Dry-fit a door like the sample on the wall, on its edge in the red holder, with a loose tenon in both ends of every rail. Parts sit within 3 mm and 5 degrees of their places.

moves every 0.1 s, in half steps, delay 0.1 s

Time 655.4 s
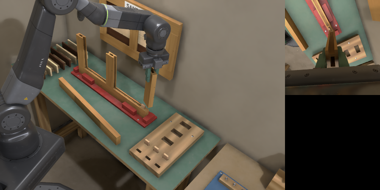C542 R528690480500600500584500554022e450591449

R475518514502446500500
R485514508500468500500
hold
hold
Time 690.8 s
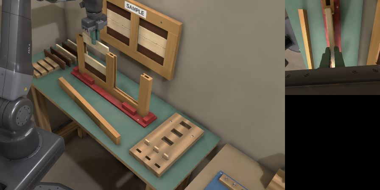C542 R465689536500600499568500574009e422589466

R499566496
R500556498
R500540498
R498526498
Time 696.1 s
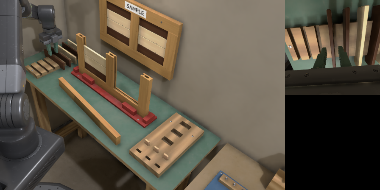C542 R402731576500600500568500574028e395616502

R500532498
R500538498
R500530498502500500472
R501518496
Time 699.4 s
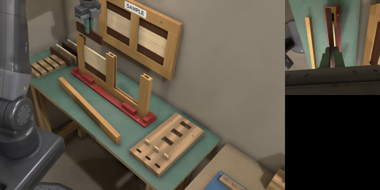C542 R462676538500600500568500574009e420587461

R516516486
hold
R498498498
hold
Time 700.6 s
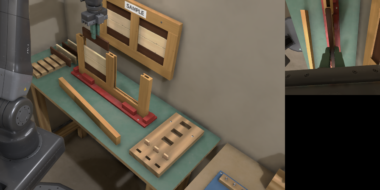C542 R465679536500600500568500574009e421587462

R499500496
R498506498
R498510498
R498512498
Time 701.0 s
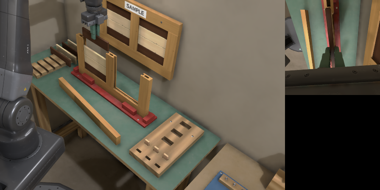C542 R465680536500600500568500574009e421587462

R498518498
R498528498
R498536498
R498542498
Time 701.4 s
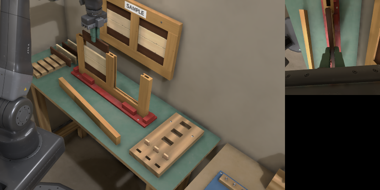C542 R465685536500600500568500574009e422588464

R500536498
R500524498
R498512498
R498504498
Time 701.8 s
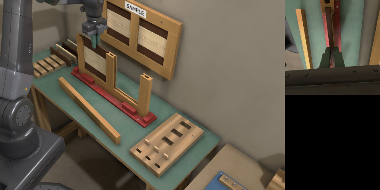C542 R465692536500600500568500574009e422589466

hold
hold
R498502498500500502519
hold
hold
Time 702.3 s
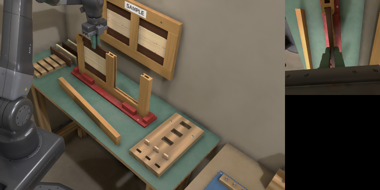C542 R465692536500600500568500574009e423589466

R498502498500500500500
hold
hold
hold
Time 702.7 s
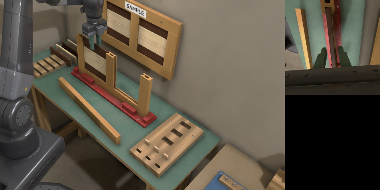C542 R465692536500600500568500574028e423589466

hold
R500500498
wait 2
R498470500
R493444503
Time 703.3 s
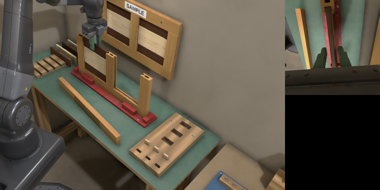C542 R465692536500600500568500574028e422589466

R473430518
R451434539
R430460557
R418490566
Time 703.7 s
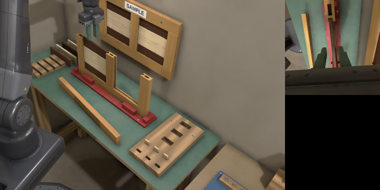C542 R458678542500600500568500574028e418588465

R414512569
R414520569
R414526567
R416528567
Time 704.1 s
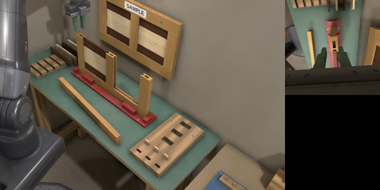C542 R440681557500600499568500574028e412593475

R416530567
R418532566
R421540564
R425550561
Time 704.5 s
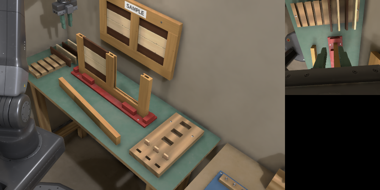C542 R422688572500600499568500574028e405601487

R432566554
R444580545
R456592535
R467598527
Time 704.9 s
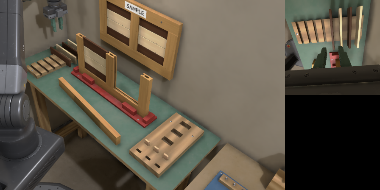C542 R409701583500600499568500574028e400609496

R477604516
R486602510
R493584503
R498560500
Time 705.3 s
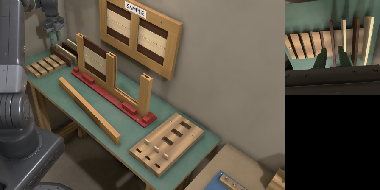C542 R403725588500600499568500574028e396622507

R500530498
hold
hold
hold
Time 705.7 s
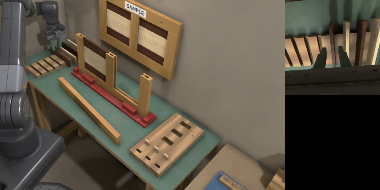C542 R403731588500600500568500574028e396624509

hold
hold
R503498496
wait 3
R500516498
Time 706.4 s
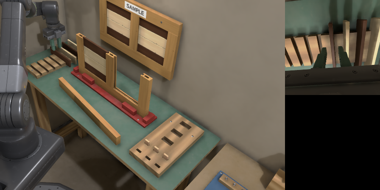C542 R403731588500600500568500574028e396624509

R501532496
R501538496
R500530498500500500472
R502518498
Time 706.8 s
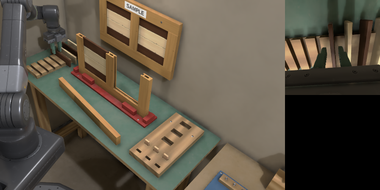C542 R403738587500600500568500574028e396628511

R502506498
hold
hold
hold
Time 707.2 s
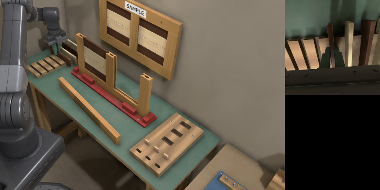C542 R404740587500600500568500574009e396628511

R500498498
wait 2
R500480498
R500460498
R501436496
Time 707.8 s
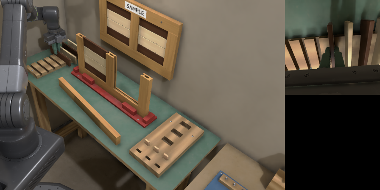C542 R403736588500600500568500574009e396626510

R503418496
R505400497
R505390495
R508386491
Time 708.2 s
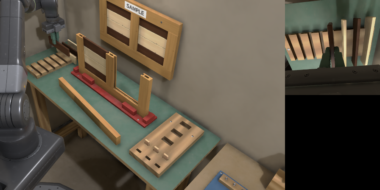C542 R404716587500600500568500574009e397617503

R510386487
R514388486
R519390483
R526392478
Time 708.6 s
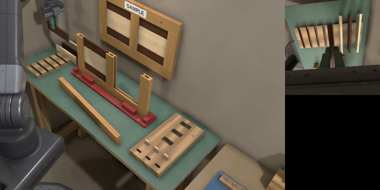C542 R407692585500600500568500574009e399608495

R531394473
R541402462
R553414452
R569436440
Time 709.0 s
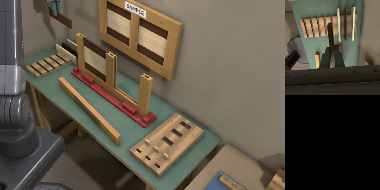C542 R415672577500600500568500574009e403600486

R578458434
R583482429
R583496425
R585504425
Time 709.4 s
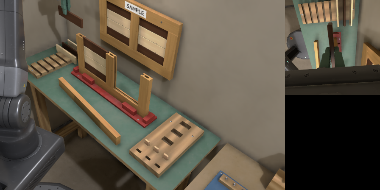C542 R432667563500600500568500574009e410592474

R585504425
R585504425
R585504425
R585506425
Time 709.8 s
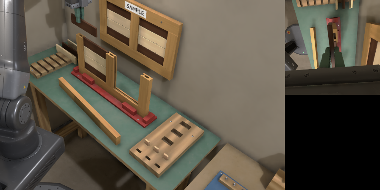C542 R451668547500600500568500574009e416587464

R585506425
R583504427
R583504427
R583504425
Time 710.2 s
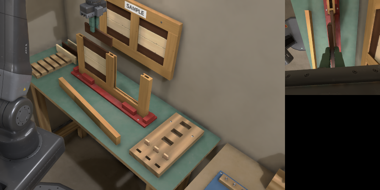C542 R469670531500600500568500574009e421585457

R585506425
R585506425
R583510427
R581516428
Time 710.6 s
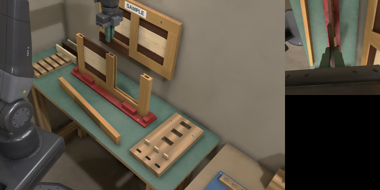C542 R487672516499600500568500574009e427584452

R574522433
R555528448
R533530469
R512518486
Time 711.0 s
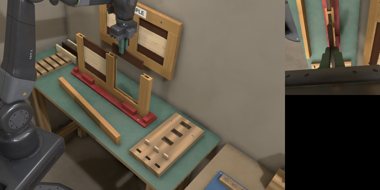C542 R499677505500600500568500574009e431585451

hold
R498498498
hold
hold
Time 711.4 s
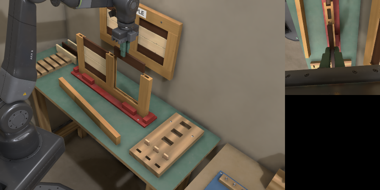C542 R500678504500600500568500574009e433585451

hold
R496498499
R494498501
hold
hold
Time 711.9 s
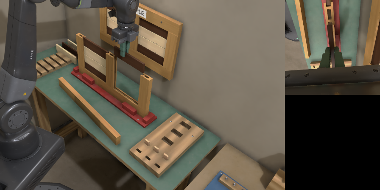C542 R500678505500600500568500574009e432585451

R498498498
hold
R498500498
R498506498
R498512498
R498512498
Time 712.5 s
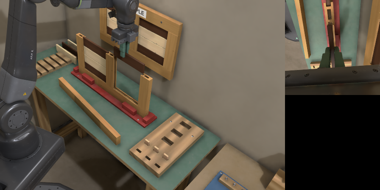C542 R500680504500600500568500574009e433586451

R498518498
R498530498
R498546500
R498564500
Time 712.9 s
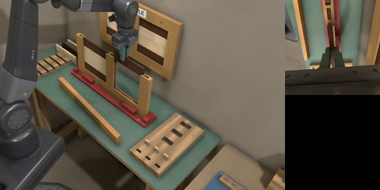C542 R500687504500600500568500574009e435587453

R498576498
R498580498
R498578498
R496578497
